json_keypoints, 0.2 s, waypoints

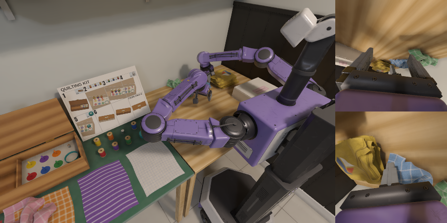R 617 -89 63, 5 -37 -93, -9 92 -37, 0. L 414 123 128, 30 -44 -85, 82 57 0, 94. Base. Camera -210 636 717, 67 -31 -67, -44 -90 -2
{"right": {"points": [611.5, -44.1, 174.6, 618.0, -97.9, 67.1, 616.1, -79.5, 59.6]}, "left": {"points": [378.4, 175.0, 229.8, 461.4, 155.0, 127.9, 367.6, 90.2, 128.0]}, "base": [0.0, 0.0, 0.000]}

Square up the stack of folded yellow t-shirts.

{"right": {"points": [614.8, -55.9, 149.4, 619.3, -111.1, 42.4, 617.6, -90.4, 34.0]}, "left": {"points": [378.1, 175.0, 230.1, 461.0, 155.0, 128.2, 367.2, 90.2, 128.4]}, "base": [-0.1, 0.0, 0.000]}
